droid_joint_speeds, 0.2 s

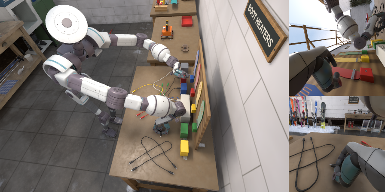R joints 113 7 -128 43 -72 107 32, 813 -219 -2, 8 -49 -87, -99 -16 0, 0, tips 25 41 132, 28 68 135, 9 55 90. L joints 80 51 -62 89 23 27 -11, 902 173 255, 93 -36 -6, 26 78 -57, 11, tips 24 -36 133, 26 -80 136, 9 -54 93. Torso joints 445. Base. Camera 1019 -695 1127, -32 54 -78, 92 38 -11

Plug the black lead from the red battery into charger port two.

[0.06, 0.03, 0.01, 0.09, 0.01, 0.02, 0.04, 1.00, -0.001, 0.008, -0.004, 0.002, -0.009, -0.005, 0.000, 0.005, -0.012, 0.00, 0.00, 0.00, 0.00, 0.00, 0.00, 0.00, 0.91, 0.000, 0.000, 0.000, 0.000, 0.000, 0.000, 0.000, 0.000, 0.000, 0.000, 0.000, 0.000, 0.00]
